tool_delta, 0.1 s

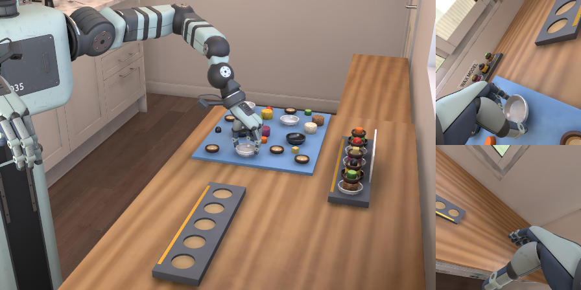R -307 354 718, 0 100 0, 74 0 -67, 81, tips 13 -10 103, 18 89 104, 3 90 105, -11 90 102. L 76 608 1244, 0 100 0, -80 0 60, 34, tips 13 -6 104, 13 -68 105, 5 -37 60, -8 -34 53. Base. Camera 639, 0 43 90, 100 0 0

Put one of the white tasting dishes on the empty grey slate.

R500500500 L506498483500500500485t500492500i501508500m500500497r500500498 B500500500
